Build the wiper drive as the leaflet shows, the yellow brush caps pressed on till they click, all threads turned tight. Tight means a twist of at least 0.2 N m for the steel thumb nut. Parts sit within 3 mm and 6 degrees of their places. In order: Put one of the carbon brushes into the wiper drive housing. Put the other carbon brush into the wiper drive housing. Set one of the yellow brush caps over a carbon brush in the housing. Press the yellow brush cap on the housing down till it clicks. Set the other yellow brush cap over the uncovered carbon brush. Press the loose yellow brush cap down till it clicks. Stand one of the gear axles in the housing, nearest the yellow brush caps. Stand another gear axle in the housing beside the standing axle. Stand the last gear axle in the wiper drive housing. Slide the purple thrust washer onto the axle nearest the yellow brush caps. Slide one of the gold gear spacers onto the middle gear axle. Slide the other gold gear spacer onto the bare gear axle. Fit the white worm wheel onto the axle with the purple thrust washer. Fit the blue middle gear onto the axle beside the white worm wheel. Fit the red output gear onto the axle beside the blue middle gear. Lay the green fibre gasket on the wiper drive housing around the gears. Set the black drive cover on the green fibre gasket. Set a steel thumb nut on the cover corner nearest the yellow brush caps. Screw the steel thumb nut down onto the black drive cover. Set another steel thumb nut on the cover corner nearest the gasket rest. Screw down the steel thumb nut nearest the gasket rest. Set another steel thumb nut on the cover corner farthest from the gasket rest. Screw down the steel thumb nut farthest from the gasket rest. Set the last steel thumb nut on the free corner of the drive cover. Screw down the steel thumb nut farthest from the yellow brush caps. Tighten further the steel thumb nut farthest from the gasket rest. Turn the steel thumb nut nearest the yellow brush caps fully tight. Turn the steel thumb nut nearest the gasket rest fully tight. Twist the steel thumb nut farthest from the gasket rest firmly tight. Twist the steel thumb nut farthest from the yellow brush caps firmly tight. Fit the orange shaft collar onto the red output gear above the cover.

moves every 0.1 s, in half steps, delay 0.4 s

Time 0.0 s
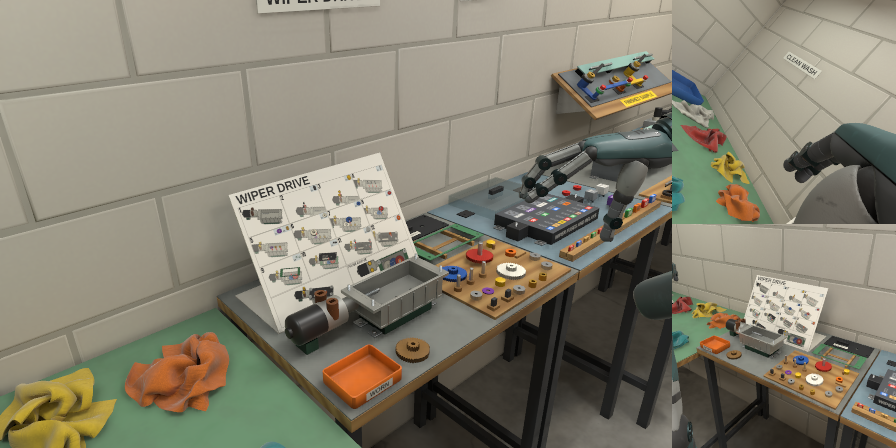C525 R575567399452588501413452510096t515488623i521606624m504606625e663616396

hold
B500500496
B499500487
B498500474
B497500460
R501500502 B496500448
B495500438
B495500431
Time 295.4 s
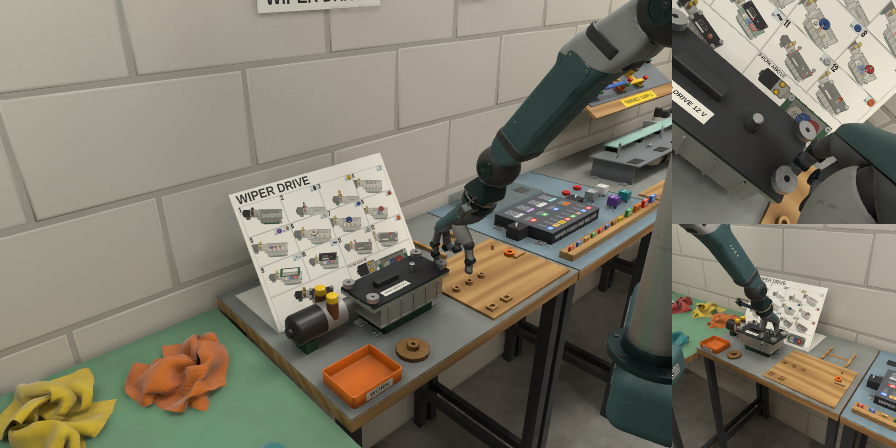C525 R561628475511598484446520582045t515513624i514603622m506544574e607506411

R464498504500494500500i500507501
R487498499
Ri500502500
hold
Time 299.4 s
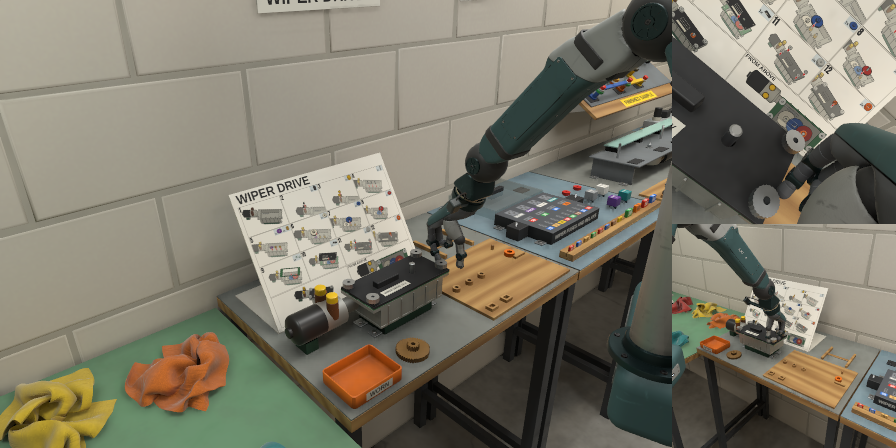C525 R557629483511598483447521582032t515513624i515576625m506544574e604512415

R540504484497506500500i498480501
R514502522497506500500i502473502
R481500556i503484500
R450502551499496498500i501499500
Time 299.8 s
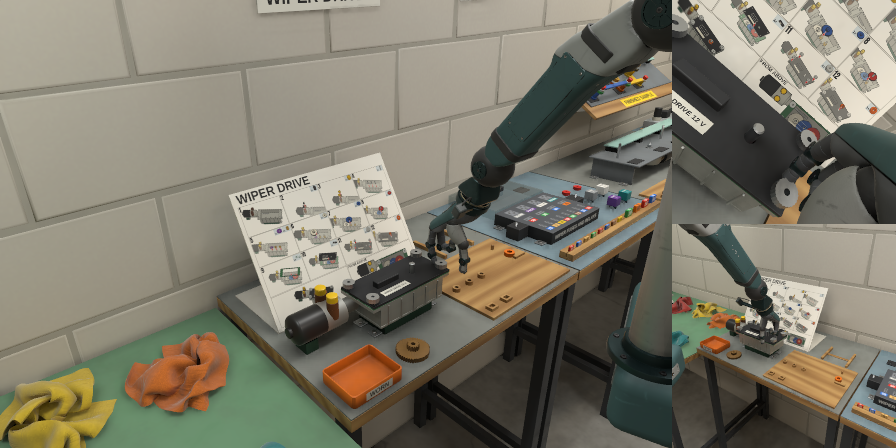C525 R557628476511598484445519581040t515513624i517592625m506544574e606507411

R440500516500490500500i500505500
R454498477500490500500
R489498461500494500500
R539500465500502500500
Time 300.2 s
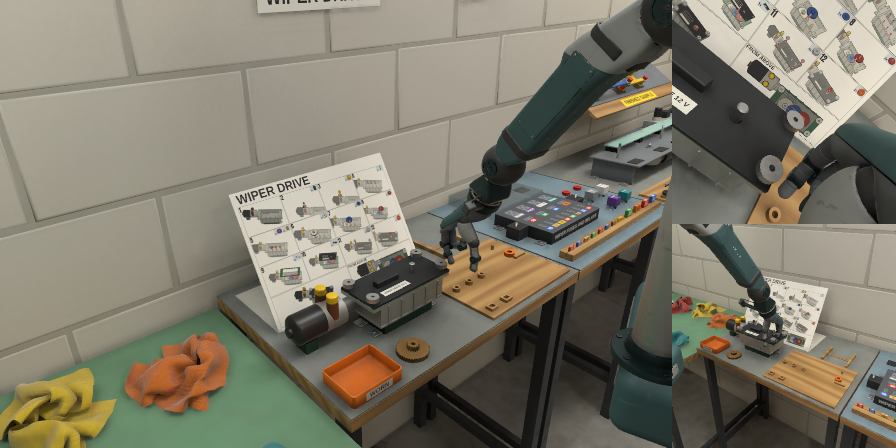C525 R561628480510598483449520584032t515513624i515575625m506543574e607509414

R568500471501508502500
R561502469
R539504482497504500500i499480502
R512502523496504498500i503475502
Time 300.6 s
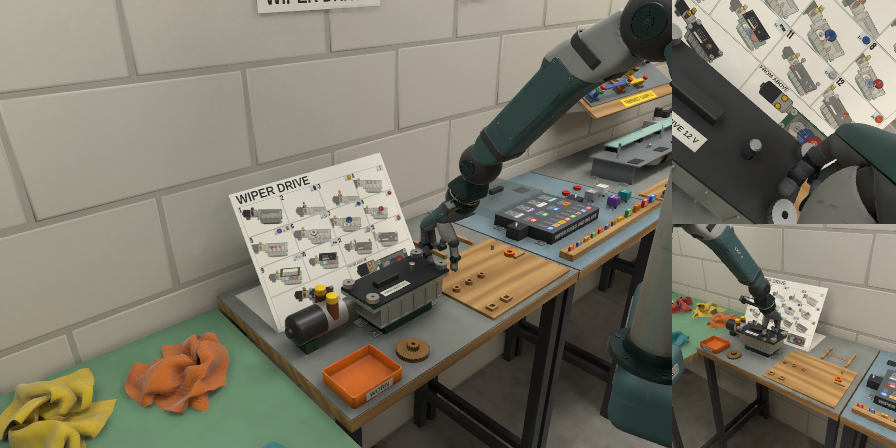C525 R553628478512598483444521580033t515513624i515580625m506544574e603511413

R491500556499504498500i502489500
R493504545i501500500
R502500516500502500500i500504500
Ri500504500
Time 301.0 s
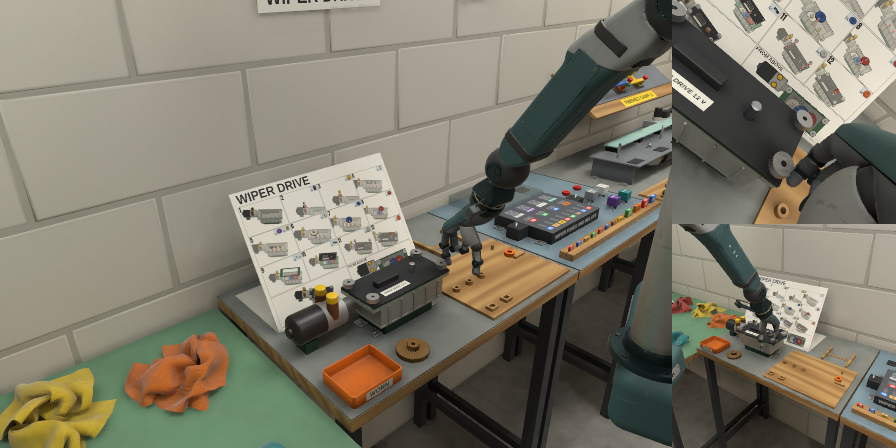C525 R563628474510598484447519583040t515513624i512593624m506544574e608506411

hold
R498492501i500501500
R497468500
R485452493500496500500
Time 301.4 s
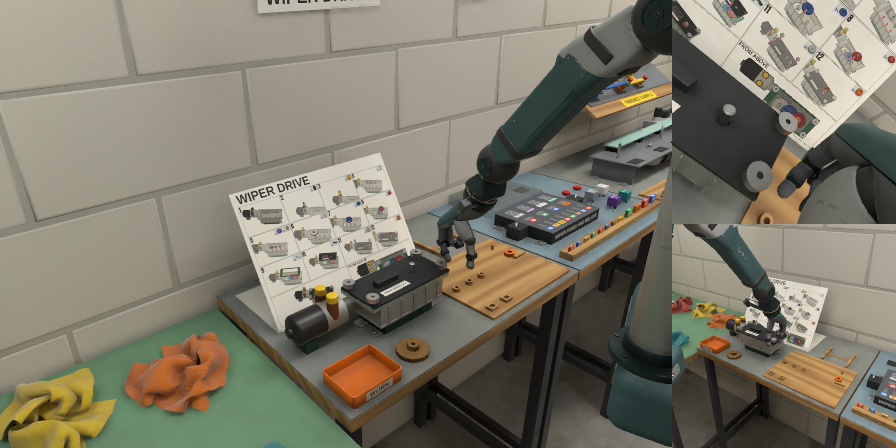C525 R562629482510598482449520584033t515513624i515578625m506544574e607509415

R458464483500490500500
R443490479500488500500
R454520484500492500500
R476532490500496500500
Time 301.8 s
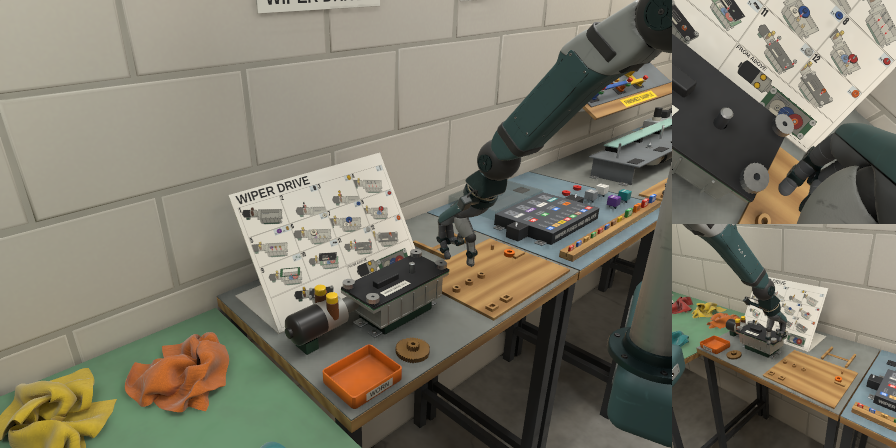C525 R562626482510598482449520584034t515513624i515580625m506544574e608508413

R492522496500498500500
R499510498
R505512497
R514516492500502500500
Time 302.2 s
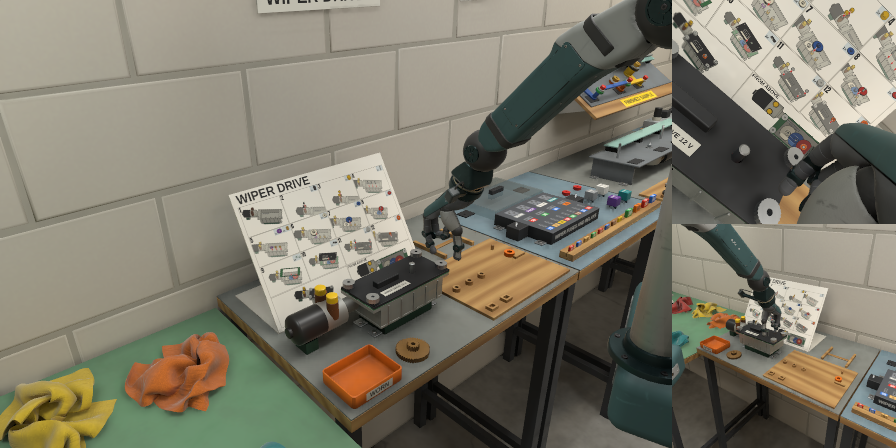C525 R553623478512598483444520580034t515513624i515580625m506544574e605508411

R528512487500504500500
R534504483500504500500
R538502480
R538504485499504498500i498490500
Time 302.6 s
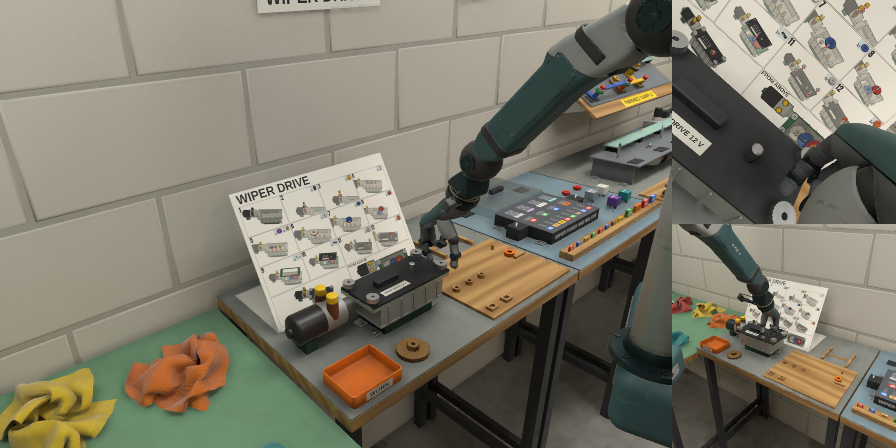C525 R552627478512598483443520580034t515513624i515580625m506544574e603510412

R537504493497506500500i498483501
R538506502496506498500i496477501
R539506509496506498500i495472501
R541506512496508498500i494466500
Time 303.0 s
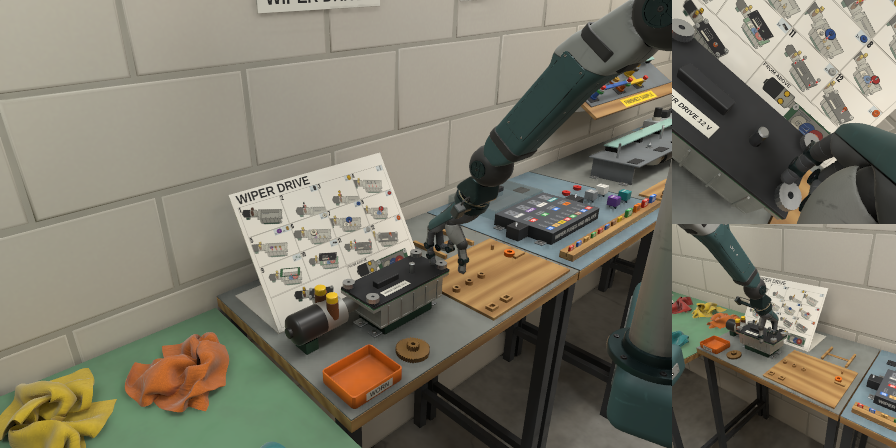C525 R556628475511598484444519581040t515513624i518593625m506544574e605507411

R538504515496508498500i497462499
R519494513i502469497
R504484519499504498500i500501500
R490478514499500498500i499513502
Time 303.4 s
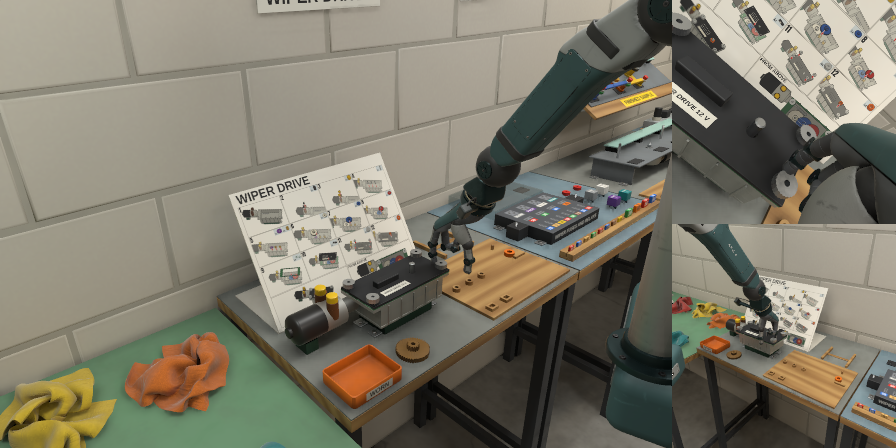C525 R559627475510598485446518582045t515513624i519601624m506544574e607506411

R470474497500494500500i500516502
R452478481500490500500
R441492473500488500500
R449502477500490500500
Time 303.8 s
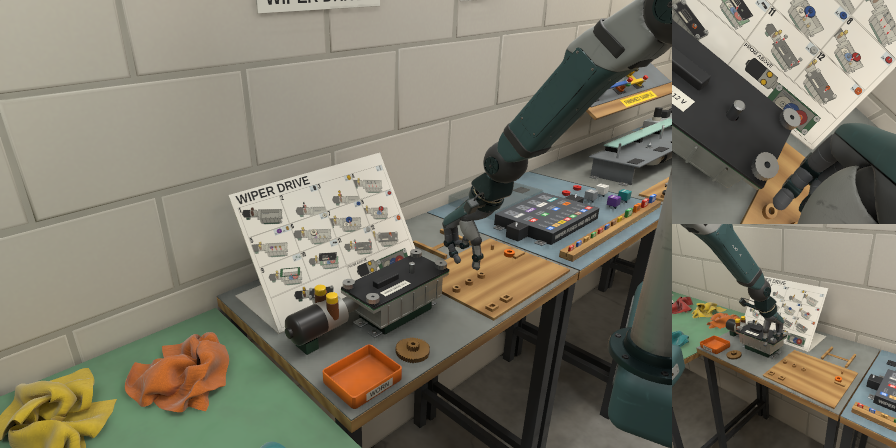C525 R564627479511598483449520584026t515513624i515564623m506543574e608507412

R471504487500494500500
hold
hold
hold
